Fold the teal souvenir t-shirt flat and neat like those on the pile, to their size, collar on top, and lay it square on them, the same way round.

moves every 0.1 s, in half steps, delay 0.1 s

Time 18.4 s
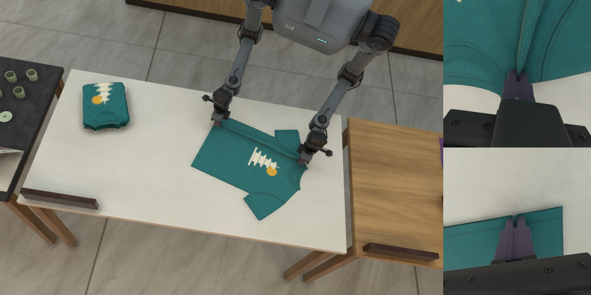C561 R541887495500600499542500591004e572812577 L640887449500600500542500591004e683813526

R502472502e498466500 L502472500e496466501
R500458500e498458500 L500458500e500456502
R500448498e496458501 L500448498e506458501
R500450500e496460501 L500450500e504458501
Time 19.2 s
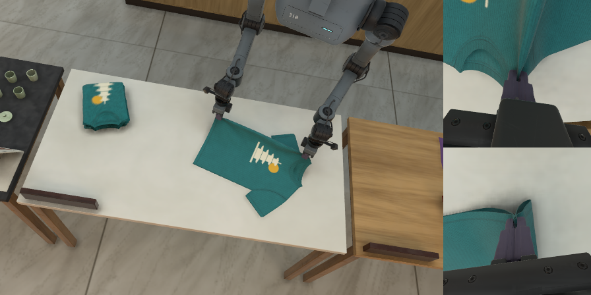C561 R541871495501600500542500591004e572798578 L640871449500600500542500591004e684798526

R498462502e498460500 L500464500e498460502
R498470502e503460496 L500470500e496460501
R500486500e503474494 L498484500e494472501
Re501492496 Le498490502
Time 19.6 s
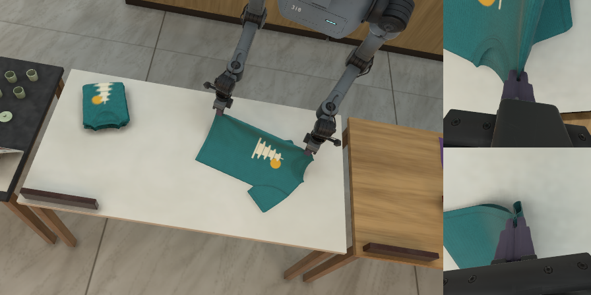C561 R541863495501600500542500591004e572789578 L640863449500600500542500591004e683789526

hold
R502498500
hold
hold
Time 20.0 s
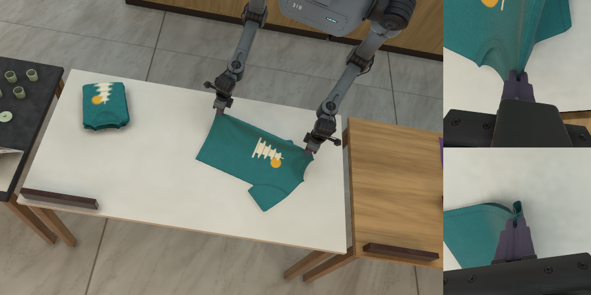C561 R541863495501600500542500591004e572787578 L640863449500600500542500591004e683788526

hold
hold
R498494498500500502500 L500494498500498502500
R497488495 L501488496498498502500
R497482495497500504500 L499480496496500501500
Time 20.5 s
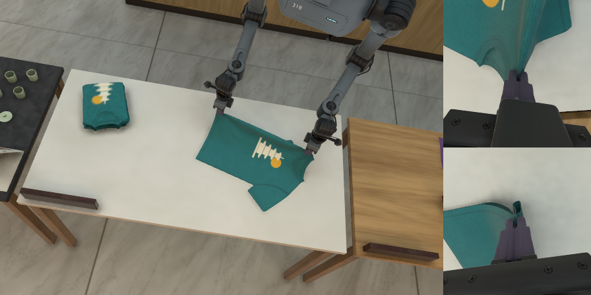C561 R541862495500600499542501591004e572787578 L640862449499600499541501591004e682788526

R497474493495500503500 L499474494496500501500
R497468493495500503500 L497468493495500503500
R496460491493500503500 L496460491493500503500
R494452491491500502500 L496452489491500502500
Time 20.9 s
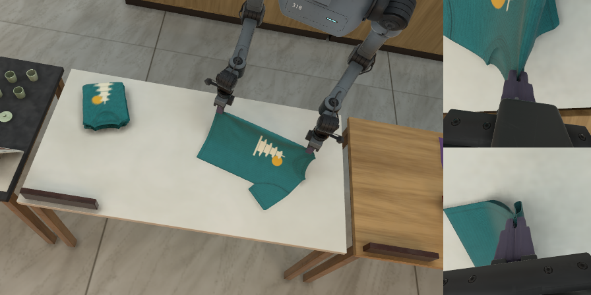C561 R540855493497600496542505591004e570787580 L640855447498600496541505591004e685787527

R494448487491500504500 L494448487491500504500
R493448484491500504500 L493448484491500504500
R491446484491500504500 L491448484491500504500
R493446482491500504500 L493446482491500504500
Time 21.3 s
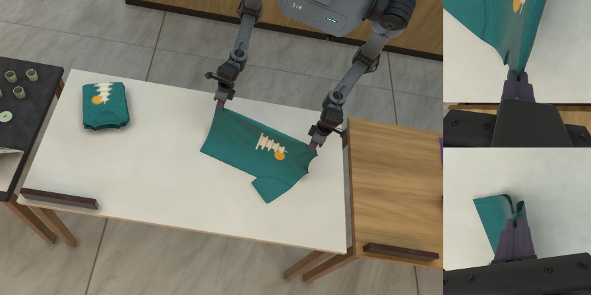C561 R538844491494599489541512590004e567786583 L638844445495599489541512590004e689787526

R491446482491500504500 L491446482491500506500
R490446480489500504500e476500500 L491446480491500504500
R491448480489500504500e474500499 L491448480489500504500
R490450478491500504500e472500499 L490448478489500504500
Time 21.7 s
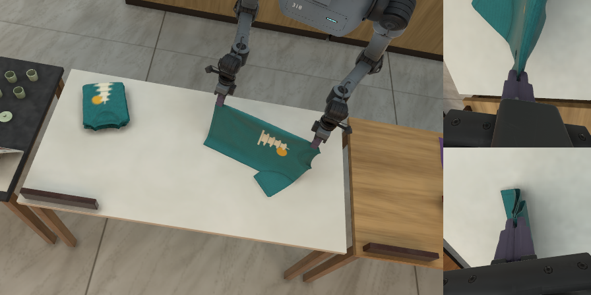C561 R537832486491598481541521589004e563786584 L636832440491598482541520589004e693787524

R488448477491500504500e474502495 L490448478491500504500
R488448475489500504500 L490448476491500504500
R490450478489500504500 L488450475491500504500
R488450475491500506500 L488450475489500504500
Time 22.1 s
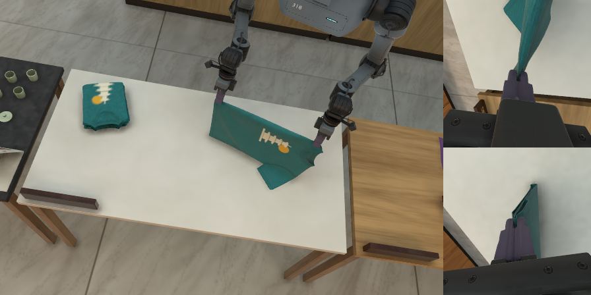C561 R535820482488596474540528587004e557786582 L634820435488596474540528587004e696787518

R487448473491500506500 L489450473489500506500
R487450473491500504500 L489450473491500506500
R487452473489500504500 L487452473491500504500e501504464
R487452471489500504500 L485450469489500504500
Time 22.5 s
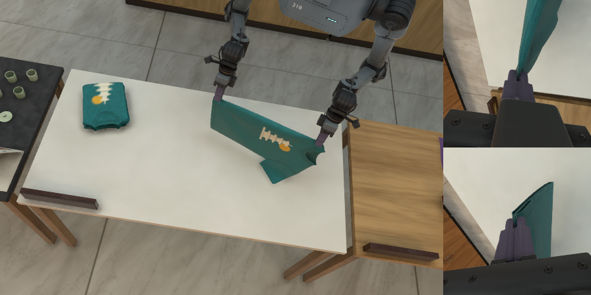C561 R532809476484593468539536585004e551787579 L631809430484593467538536585004e695788513

R489452472491500504500 L489452470489500504500
R487458473491500504500 L488458475491500504500
R488464475491500502500 L488464477493500503500
R491470480493500503500 L491470480493500503500
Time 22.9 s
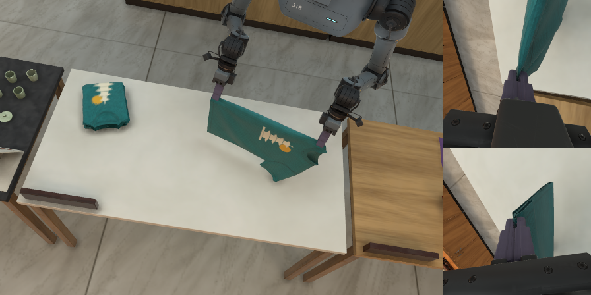C561 R529800470482590462538543582004e548788573 L629800424482590461537543582004e695788505

R491474482495500503500 L493476482495500503500
R494482489 L494482489495500503500
R496488491498500502500 L496488491
hold
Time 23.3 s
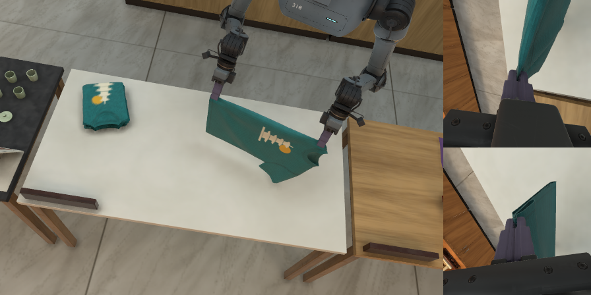C561 R528794466480589458537546581004e546789568 L627795420480588457537547580004e693789501

hold
hold
hold
hold
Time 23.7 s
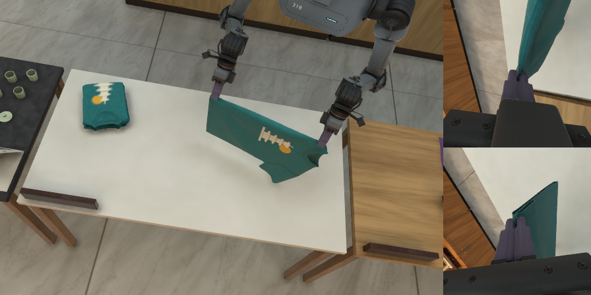C561 R527794466480588458537547580004e545788568 L627794420480588457537547580004e692789501

hold
hold
hold
hold
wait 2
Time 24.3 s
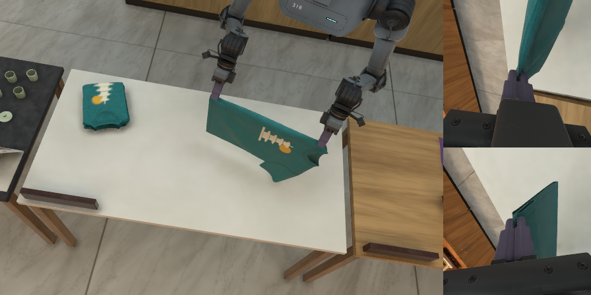C561 R527794466480588458537547580004e546788568 L627794420480588457536547580004e692789501

hold
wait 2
R502494502 L502494500
R501490504 L502488502
R501484504 L501484504
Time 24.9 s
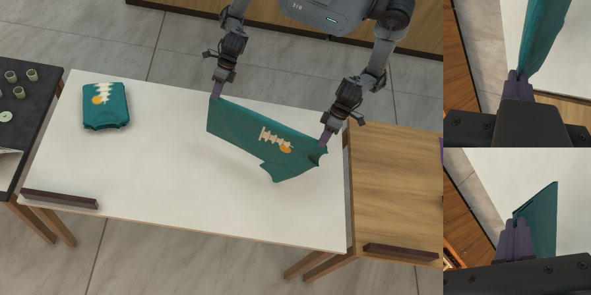C561 R528793467480588458537547580004e545788568 L627794420480588457536547580004e692789501

R503482505 L503482507
R501480504 L503480505
R500482500 L500482500
R496490489 L494490489
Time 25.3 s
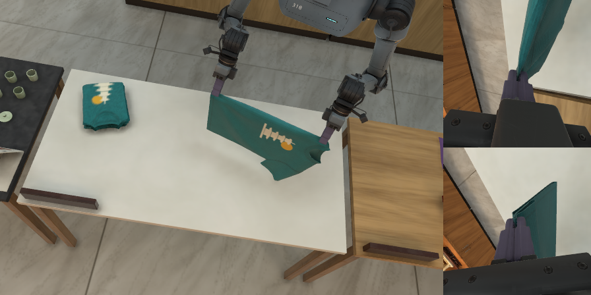C561 R528789468480588458537547580004e544788567 L628789421480588457536547580004e693788499

R490498478 L490498478
R487506473 L489506473
R487512471 L487514471
R487524473 L487522471
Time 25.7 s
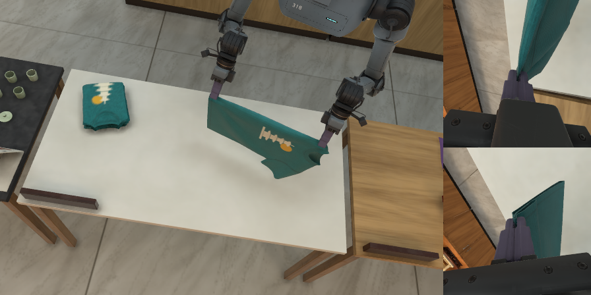C561 R526790463480589458537546581004e544789562 L626790417480588457537547580004e689789496

R487530473 L487528473
R488530475 L488530475
R487526473 L489526473
R485524471 L487524471
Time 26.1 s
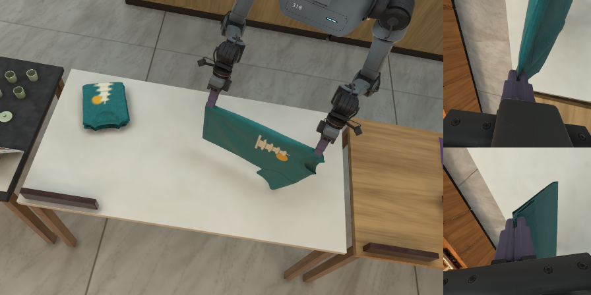C561 R523796457480589458537547580004e547790559 L623796411480588457537547580004e684790495

R487522469 L487524469
R487522471498500502500 L487524471
R485522471 L485522471
R485522471 L485522471498500502500
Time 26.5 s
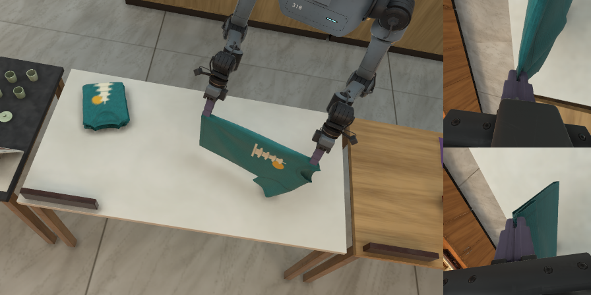C561 R520801450480588457536547580004e549790554 L620801404480588458537547580004e679790494

R485522469498500500500 L487522469
R487524471 L487524471
R487524473498500502500 L487524471498500500500
R487524473 L487524471
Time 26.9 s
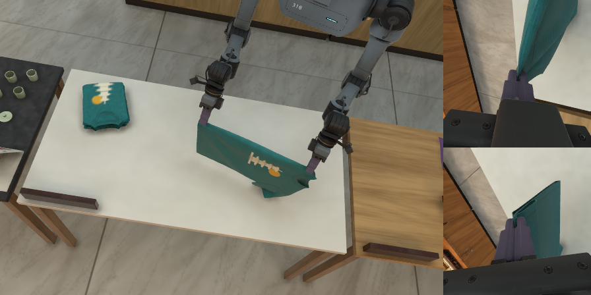C561 R517806443480588457536548580004e552790549 L617807397479588457536548580004e673790493

R489526473 L489524473498500502500
R489526472 L489526473
R487526473498500502500 L488528475498498500500
R486526475 L489526473
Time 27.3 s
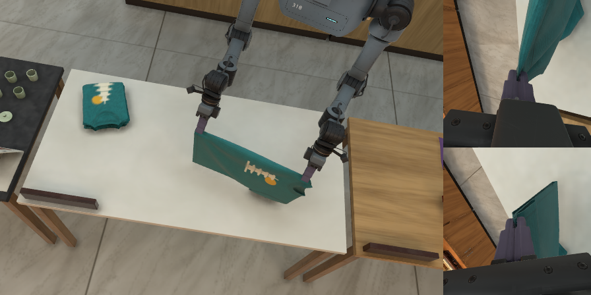C561 R514812437479587456536548580004e553790544 L614813391479587456536549580004e667790492

R488528475 L489526473498500502500
R489528473498500500500e513496476 L487528473
R488526475e513496474 L487528473
R489524472498500502500 L489524472498500500500
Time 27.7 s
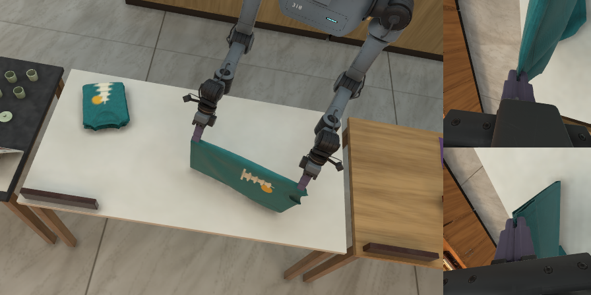C561 R512819432479587455536549579004e555789539 L611819385479587455535550579004e663789490

R487524473 L487524473e478494488
R485524473 L487524473
R485524471 L487524471498500502500
R487524469498500502500 L487522471
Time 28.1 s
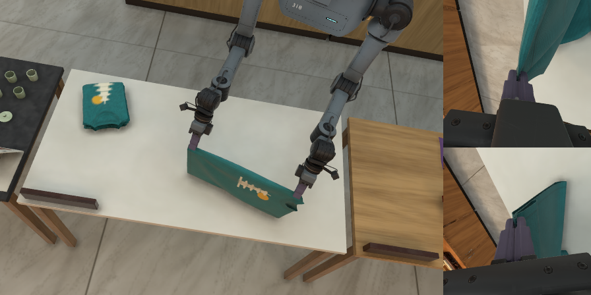C561 R509824425479587455536550579004e556788534 L608824379479586454536550579004e659787486

R487524471 L487524473
R487524473 L489524472498500500500
R489524473498500500500 L487524471
R489524473 L489526473498500502500
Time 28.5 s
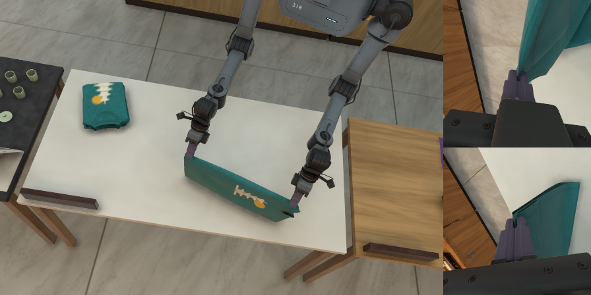C561 R506830419478586454535551578004e554786528 L605830373478586453536551578004e655785481

R488526475498500502500 L488526475
R488524477 L490524478
R490524480 L490522478498500500500
R491520482498500500500 L491520482
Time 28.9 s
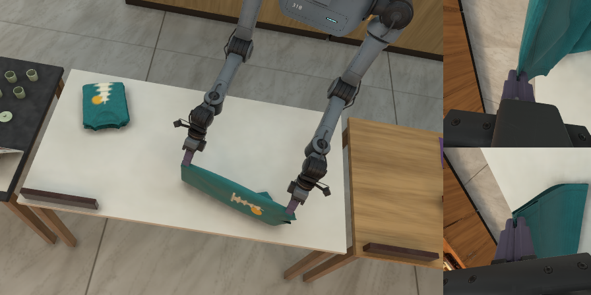C561 R504835414478585453535552578004e552784523 L603835368478585453535552578004e652783476

R495516485 L493516484
R496514489 L496514489
R496512489 L496512489498500502500
R495508493 L497510493
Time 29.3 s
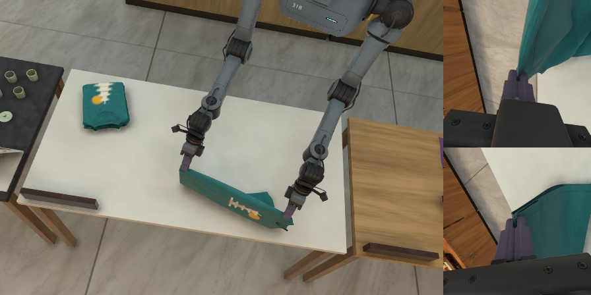C561 R502839410478585452535552578004e551782519 L601839364478585452535553577004e651781472

R497506495 L499506496
hold
L500500498
hold
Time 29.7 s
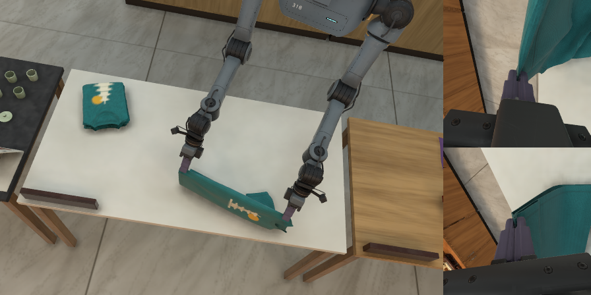C561 R501840409478585452535553577004e550781517 L601840363477585452535553577004e651781471

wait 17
R499498496498500502500 L499498496
R495498493 L496496491
R494496489e501494486 L494496487
R493494484498500502500 L493496484498500502500
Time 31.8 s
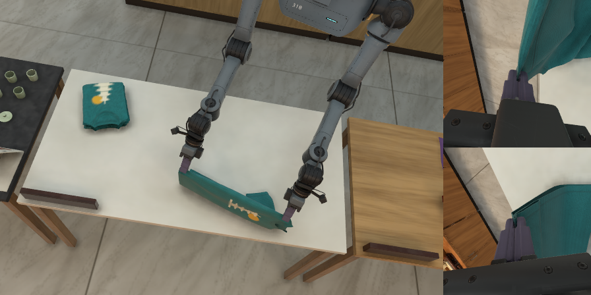C561 R501840409478585452535553577004e550781517 L601840362477585452535553577004e650780470

R493492480 L493494482
R491494484498500502500 L493492484498500502500
R489492482 L491492484
R493496484498500502500 L493494484498500500500
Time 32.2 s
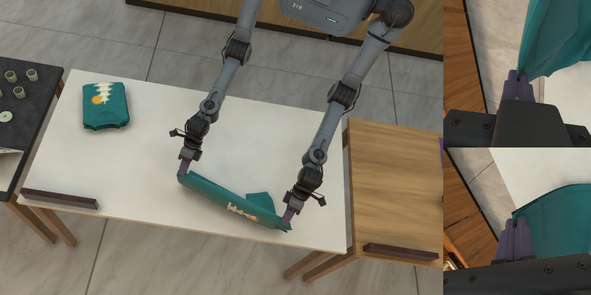C561 R500839405477584450534555576004e549779514 L599839359477584450534555576004e649778467

R494494487 L494496487
R496496491 L496498491498500502500
hold
L500498498
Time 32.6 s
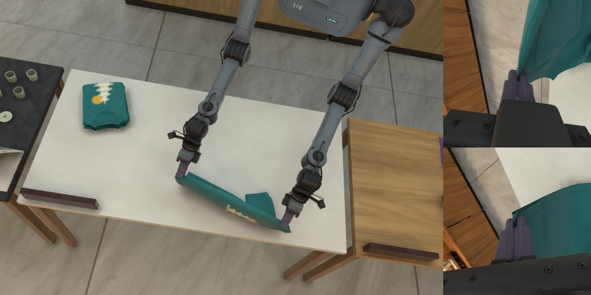C561 R498838402476583450534556576004e548777511 L598838356476583449534556576004e648776465

hold
hold
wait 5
R501496504 L501496504
R504490509 L504490509e497506514
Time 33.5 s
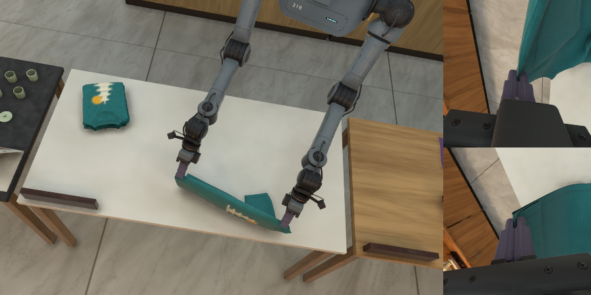C561 R498838402476583450534556576004e548777511 L598838356476583449534556575004e648776465

R507484518 L507484518500500498500e500512520
R510478522 L510478522
R513474529502500498500 L513474529502500500500
R515470531 L515472531502500500500
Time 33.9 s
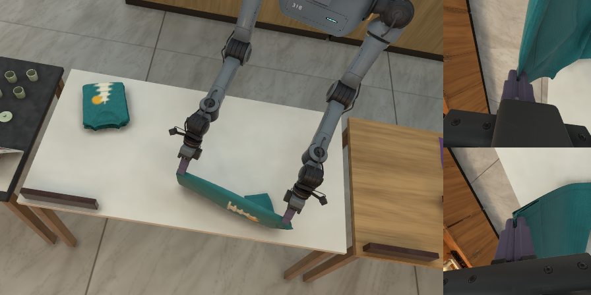C561 R500834405476583449534556576004e550780515 L599834359477583449535556575004e649779469

R515468531 L515470531502500498500
R515470531502500498500 L515468531
R515470531 L515468531
R513468531 L515470531502500498500
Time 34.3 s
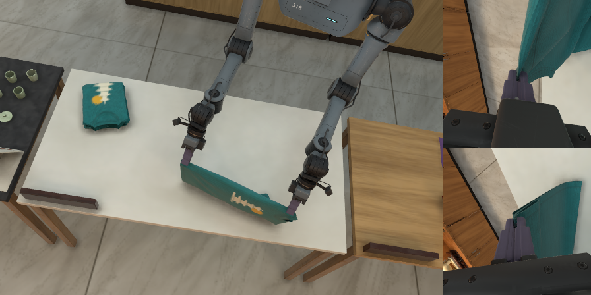C561 R503828413477584451534554577004e552784522 L603827366477584451535554576004e652783476

R514470533502502500500 L516470534
R515468531 L515468531
R514468533502500498500 L515470531502500500500
R515470531 L515470531
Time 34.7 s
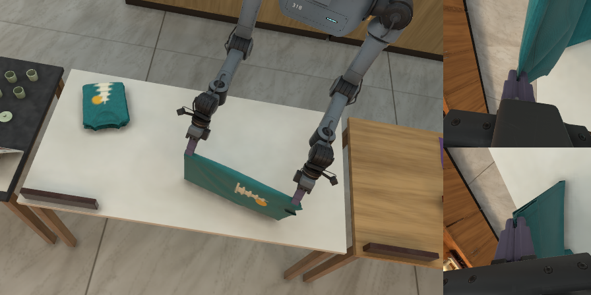C561 R506820420477585452535553577003e553786529 L606820374478584451535554577004e657786481

R513472527 L513472529502500498500
R512476525502500500500 L512476525
R507484518 L509480516
R504490511 L504488511
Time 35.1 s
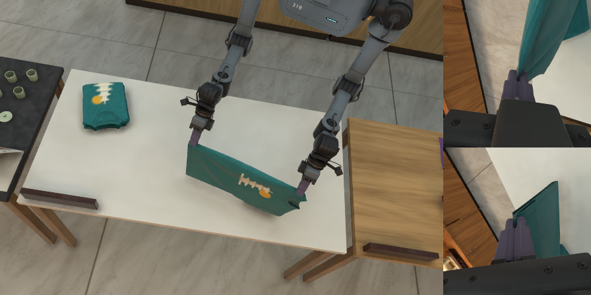C561 R509814426478585453535552578003e553788534 L609814380478585453535552578004e661787484

hold
R500498500
R500498500 L500500500
hold
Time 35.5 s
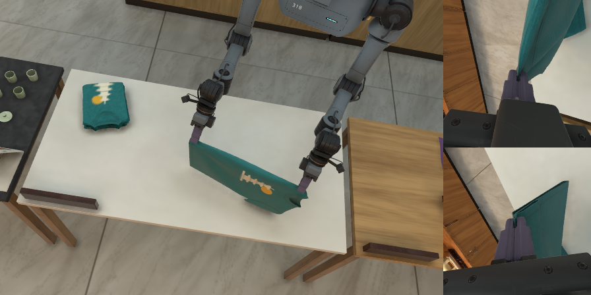C561 R510813428478586453535552578003e553788535 L609813382478585453536552578004e662788485

hold
hold
hold
hold
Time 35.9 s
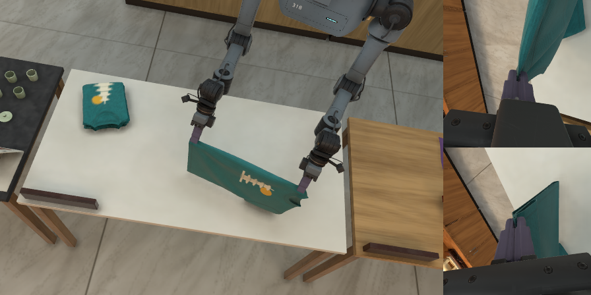C561 R510813428478585453535552578003e553788535 L609813382478585453536552578004e662788485

hold
hold
hold
hold
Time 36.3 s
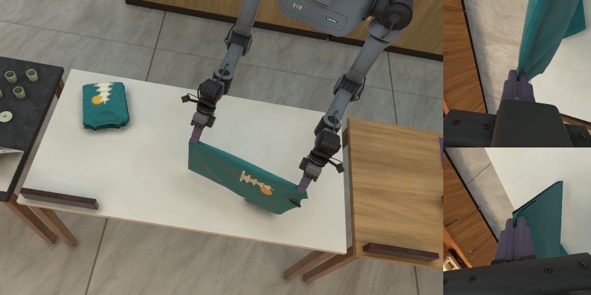C561 R510813428478585453535552578003e553788535 L609813382478585453536552578004e662788485

hold
hold
hold
hold
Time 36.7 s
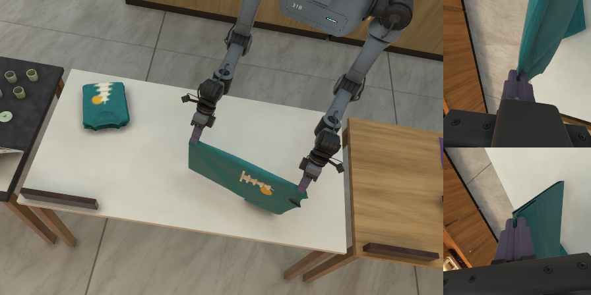C561 R510813428478585453535552578003e553788535 L609813382478585453536552578004e662788485

hold
hold
hold
hold
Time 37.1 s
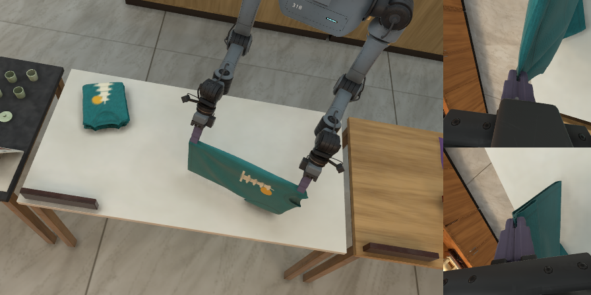C561 R510813428478585453535552578003e553788535 L609813382478585453536552578004e662788485

hold
hold
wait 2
R498502498 L499502496
R497506493 L497504493
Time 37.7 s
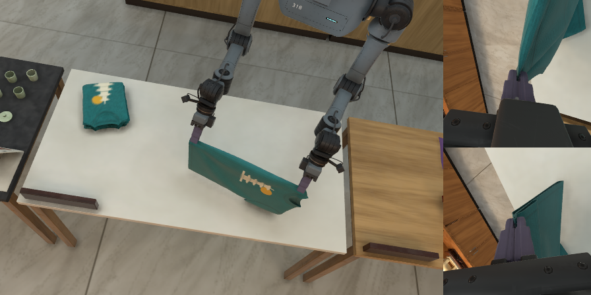C561 R510813428478585453535552578003e553788535 L609813382478585453536552578004e662788485

R494508489 L496508491
R492512486e509496483 L494512487
R493516484e510496481 L493516482
R491518480e503496482 L491518480e479494492
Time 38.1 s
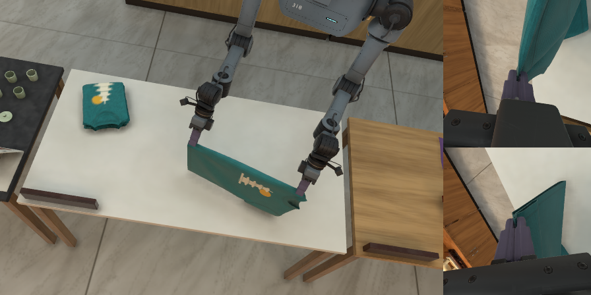C561 R509815425478585453535552578003e554787533 L608815379478585453536552578004e660787484

R488518477498500502500e499494484 L490518478498500502500
R488518477 L488518477
R492520478 L490518478
R490518476 L490518476
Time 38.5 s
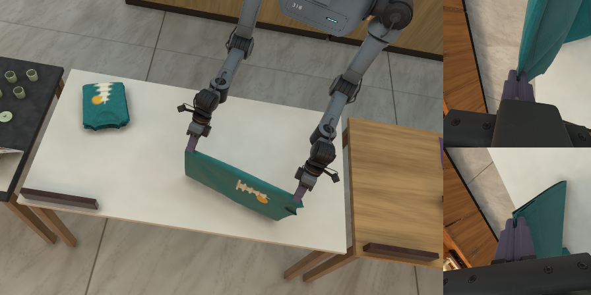C561 R506820420478585452535553577003e554786529 L606819374478585452535553577004e656786482

R488514475498500502500 L490516476498500502500
R488516477 L488514475
R488516475 L488516475
R488516475498500500500 L488516475498500500500
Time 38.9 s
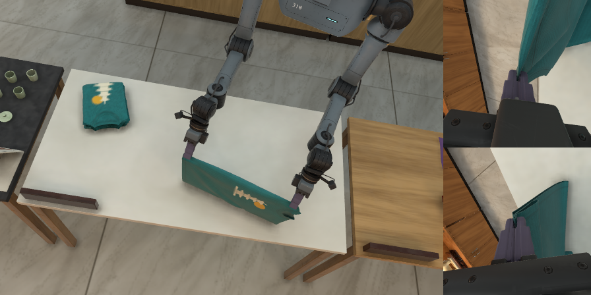C561 R504823415477585452535553577003e553784525 L604823369477584452535554577004e653784478

R490514476 L490516476
R490518478 L490518478498500502500
R490518478498500502500 L490518478
R491520480 L490518480
